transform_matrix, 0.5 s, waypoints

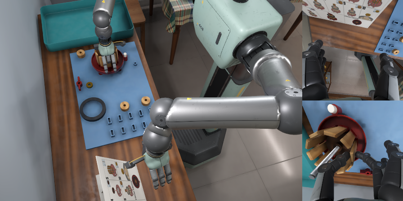R 493 -301 138, -2 -15 -99, 15 98 -15, 10, tips 0 -14 145, 23 77 145, 0 13 146, -23 78 145. L 532 358 347, 0 0 -100, 0 -100 0, 126, tips 0 76 145, 23 -74 147, 0 -74 147, -23 -74 147. Base. Camera 664 555 1183, -23 -44 -87, -91 40 4
right matrix: -0.989 0.147 -0.024 0.493 0.149 0.977 -0.152 -0.301 0.001 -0.154 -0.988 0.138; gripper: 0.010; thumb: 0.000 -0.014 0.145; index: 0.023 0.077 0.145; middle: 0.000 0.013 0.146; ring: -0.023 0.078 0.145
left matrix: 1.000 0.001 -0.002 0.532 0.001 -1.000 0.000 0.358 -0.002 0.000 -1.000 0.347; gripper: 0.126; thumb: 0.000 0.076 0.145; index: 0.023 -0.074 0.147; middle: 0.000 -0.074 0.147; ring: -0.023 -0.074 0.147
base: 0.000 0.000 0.000

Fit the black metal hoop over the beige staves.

right matrix: -0.989 0.147 -0.024 0.494 0.149 0.977 -0.152 -0.300 0.001 -0.154 -0.988 0.154; gripper: 0.014; thumb: 0.000 -0.017 0.145; index: 0.023 0.099 0.132; middle: 0.000 0.015 0.146; ring: -0.023 0.100 0.132
left matrix: 1.000 0.001 -0.002 0.532 0.001 -1.000 0.000 0.359 -0.002 0.000 -1.000 0.347
